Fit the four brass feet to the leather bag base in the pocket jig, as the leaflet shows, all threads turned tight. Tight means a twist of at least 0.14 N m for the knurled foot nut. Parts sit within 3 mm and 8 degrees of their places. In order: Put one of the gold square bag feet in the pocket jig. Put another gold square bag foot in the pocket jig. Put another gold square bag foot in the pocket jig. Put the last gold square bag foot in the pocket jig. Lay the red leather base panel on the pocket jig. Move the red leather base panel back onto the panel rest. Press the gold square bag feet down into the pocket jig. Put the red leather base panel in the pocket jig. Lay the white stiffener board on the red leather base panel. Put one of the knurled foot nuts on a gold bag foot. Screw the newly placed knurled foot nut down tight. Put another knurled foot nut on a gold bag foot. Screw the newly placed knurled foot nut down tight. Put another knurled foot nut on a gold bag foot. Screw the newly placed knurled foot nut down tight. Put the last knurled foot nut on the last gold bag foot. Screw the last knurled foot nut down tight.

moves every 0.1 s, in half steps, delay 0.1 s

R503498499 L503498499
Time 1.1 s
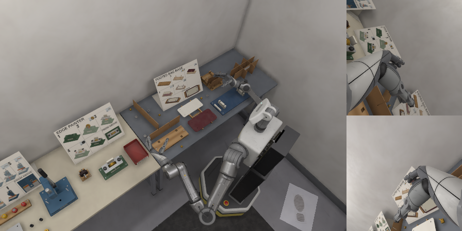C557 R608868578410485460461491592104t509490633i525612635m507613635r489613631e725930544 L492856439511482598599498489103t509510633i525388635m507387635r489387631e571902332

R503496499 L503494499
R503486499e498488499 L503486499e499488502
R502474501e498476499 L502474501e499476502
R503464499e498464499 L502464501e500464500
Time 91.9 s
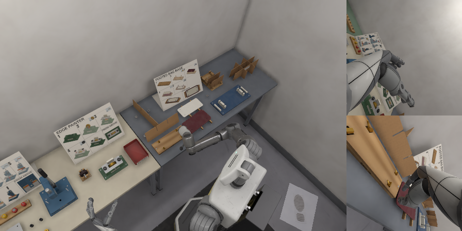C557 R543912480540585535438496579009t516532634i517568636m506546580r489543571e621875466 L429810328505483598600498495103t509510633i525388635m507387635r489387631e515856226

R463524489506498494500t500501500i500498500
R481522493503498497500t500504499i501495499m500500499r500500498
R495514496t500500501i500501500m500499500r501500500
Rt500499500
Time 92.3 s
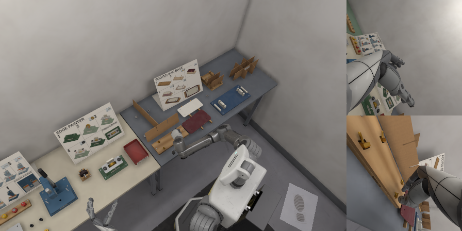C557 R531918478547578541437497577005t516535634i517564635m506547580r489543571e608877463 L429810327505482598600498494103t509510633i525388635m507387635r489387631e515856226

Rm500500501r500500501
R502498501
hold
hold
hold
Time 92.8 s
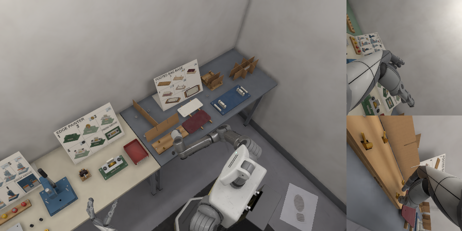C557 R531918478546579541436497577007t516534634i517567635m507547581r489543571e608877463 L429810327505482598600498494103t509510633i525388635m507387635r489387631e515856225

R504498501
hold
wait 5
R503508503
R502518505
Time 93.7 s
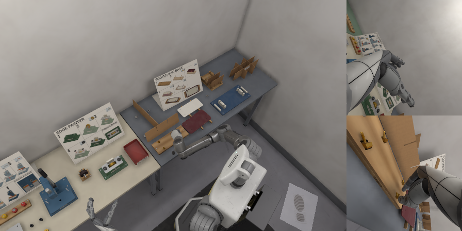C557 R531918478546579541436497577007t516534634i517567635m507547581r489543571e609877463 L430810327505482598600498494103t509510633i525388635m507387635r489387631e515856225

R503518503
R503514503
R504510501
R502508501
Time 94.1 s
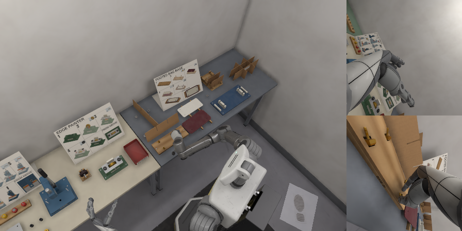C557 R531922479547578541437497577007t516534634i517567635m507547581r489543571e609877462 L429810327505482598600498494103t509510633i525388635m507387635r489387631e515856226

R503504499
hold
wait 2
Rt500502500i500496500
Rt500504501i500495500
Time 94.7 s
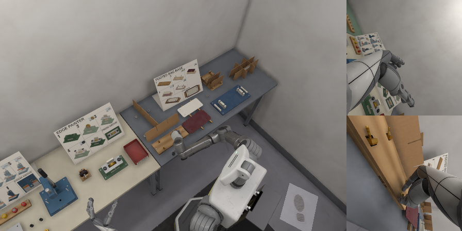C557 R531923479546579541437497577007t516534634i517567636m507547581r489543571e609878462 L430810327505482598600498494103t509510633i525388635m507387635r489387631e515856226

Ri501494500
Rt501504500i501493499
Rt500500499i501493500
Ri501493499
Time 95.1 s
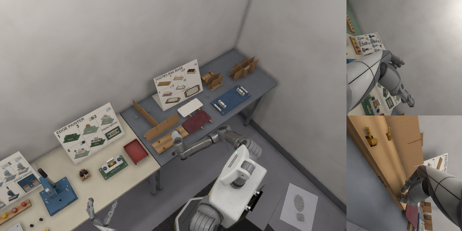C557 R531923479546579541436497577002t516536635i517562636m507547581r489543571e609878462 L430810327505482598600498494103t509510633i525388635m507387635r489387631e515856226

Ri501493499
Rt501506499i501494498m500500498r500500499
Rm500500497r500500497
Rm500500496
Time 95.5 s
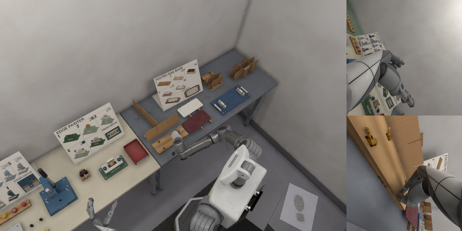C557 R531923479546579541436497577000t516537634i518556635m507547579r489543571e609878462 L430810327505482598600498494103t509510633i525388635m507387635r489387631e515856226

Rm500500497r500500497
R501502503t500505499m500500497r500501497
Rm500500497
hold
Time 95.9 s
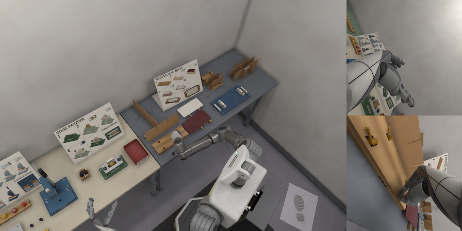C557 R532922478547579541437497577000t516537634i518555635m507547575r489544567e609878462 L430810327505482598600498494103t509510633i525388635m507387635r489387631e515856226

Ri500499500
hold
Rt500506499
Ri500498499r500500499
hold
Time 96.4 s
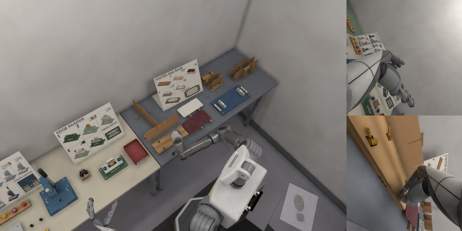C557 R531922478547579541437498577000t516537635i518555635m507547574r489544566e609878462 L430810327505482598600498494103t509510633i525388635m507387635r489387631e515856226

Rt501507498
Rt501506498i500501500m500500501r500500501
R503500503t500502499i499505501m500500502r500499503
Rt500499499i499510501m500500506r500499505
